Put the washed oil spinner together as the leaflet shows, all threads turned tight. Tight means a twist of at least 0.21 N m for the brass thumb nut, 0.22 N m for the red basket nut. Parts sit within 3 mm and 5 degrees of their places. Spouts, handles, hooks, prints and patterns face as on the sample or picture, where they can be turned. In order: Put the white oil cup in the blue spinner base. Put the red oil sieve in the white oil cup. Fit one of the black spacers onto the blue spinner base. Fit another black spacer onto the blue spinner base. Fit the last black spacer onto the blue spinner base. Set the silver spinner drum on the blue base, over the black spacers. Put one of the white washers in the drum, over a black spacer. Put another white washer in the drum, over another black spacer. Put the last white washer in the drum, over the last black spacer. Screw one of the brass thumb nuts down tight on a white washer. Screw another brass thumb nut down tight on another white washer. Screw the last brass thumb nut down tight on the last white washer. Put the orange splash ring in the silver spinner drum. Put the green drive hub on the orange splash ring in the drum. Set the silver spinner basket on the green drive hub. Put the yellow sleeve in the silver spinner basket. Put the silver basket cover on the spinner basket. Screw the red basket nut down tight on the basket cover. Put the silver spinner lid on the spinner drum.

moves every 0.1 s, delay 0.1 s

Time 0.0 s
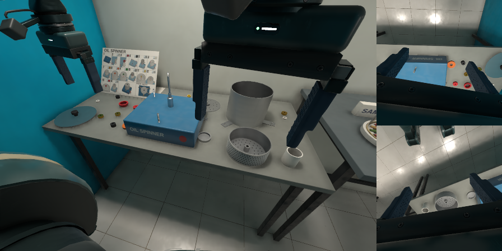C538 R519532291500600500411500545110e585490258 L428544348500600500410500544110e391500283 E527538

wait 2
L500500502501499500500
L500499504504498500500
L500499506506497500500
L500498509508495500500
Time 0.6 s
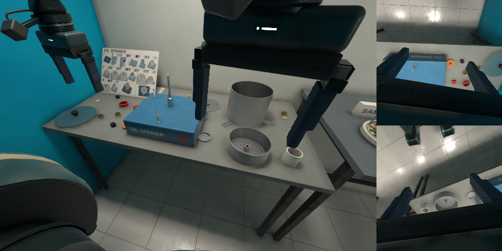C538 R519532291500600500411500545110e585490258 L428544349500600504409498542110e391500283 E527538

L500497512511494500500e499497492
L501495514514493500500e499496489
L501492515516492499500e498497489
L501490518518492498500e497498488
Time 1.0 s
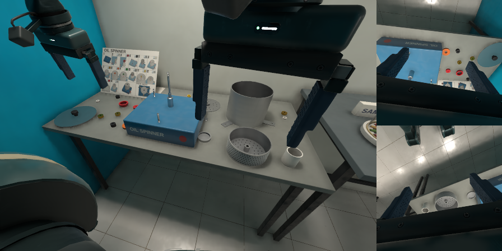C538 R519532291500600500411500545110e585490258 L429542354499598520406492533110e391499280 E527538

L502488519520492496500e497498486
L503484519521492495500e497499484
L505479519523492493500e496500483
L507476519525493491500e495501481
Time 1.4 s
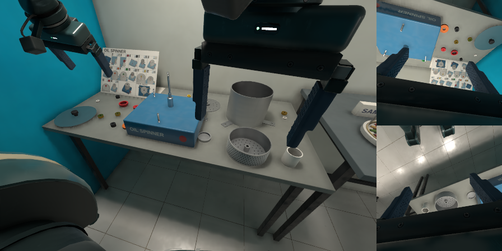C538 R519532291500600500411500545110e585490258 L429536362500588547402490519110e389498274 E527538

L508472516526495490500e495502479
L510468514527498489500e494504478
L512465512528501488500e493507479
L513462511529505489500e491511482
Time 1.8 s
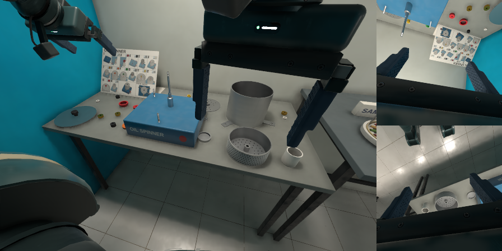C538 R519532291500600500411500545110e585490258 L433524369508563577401499511110e387499266 E527538

L513459509530510492500e489517486
L514459508532515497500e488521491
L515460505533518503500e488524497
L519463500534520508500e488527503
